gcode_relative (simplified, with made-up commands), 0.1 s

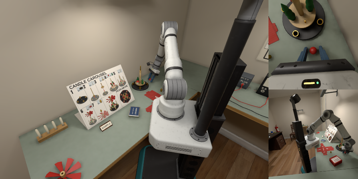R 223 -513 23, 32 21 -93, 55 -84 0, 40. Base. Camera 156 649 725, 15 -80 -58, -98 -18 -1

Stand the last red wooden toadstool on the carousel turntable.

G91 G1 X0.0 Y0.0 Z0.0 A0.0 B0.0 C0.0 S0.0
